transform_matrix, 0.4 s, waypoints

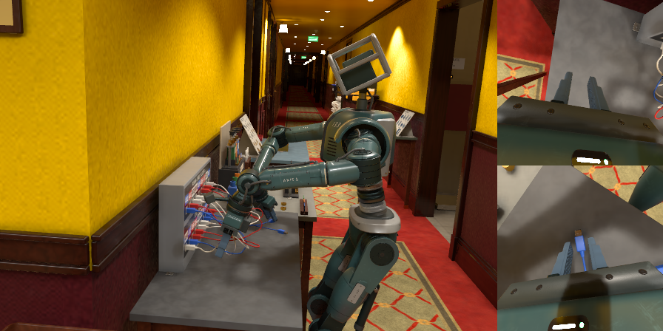R 346 -180 25, -36 -42 -83, -76 65 0, 29. L 455 556 160, 34 0 -94, 1 -100 0, 29. Base. Camera 283 1740 645, 9 -98 -20, -99 -10 4
right matrix: -0.544 -0.757 -0.361 0.346 -0.629 0.653 -0.422 -0.180 0.555 -0.002 -0.832 0.025; gripper: 0.029
left matrix: 0.942 0.005 0.336 0.455 0.006 -1.000 -0.002 0.556 0.336 0.004 -0.942 0.160; gripper: 0.029
base: 0.000 0.000 0.000

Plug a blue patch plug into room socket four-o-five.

right matrix: -0.547 -0.754 -0.365 0.344 -0.626 0.657 -0.420 -0.183 0.556 -0.001 -0.831 0.017
